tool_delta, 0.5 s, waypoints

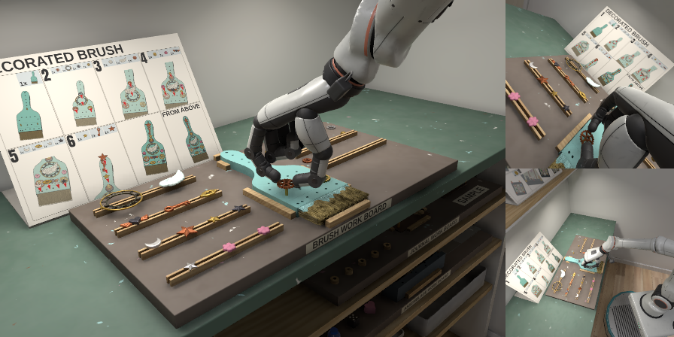R 42 345 701, -3 100 3, -85 -4 53, 12, tips 25 42 155, 26 87 157, 9 64 89, -14 61 80, -31 60 72. Base. Camera 1205, -2 41 91, 100 4 0

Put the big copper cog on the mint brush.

R500500507500501500488t501511496i501490495m500499500r500500500l501500500
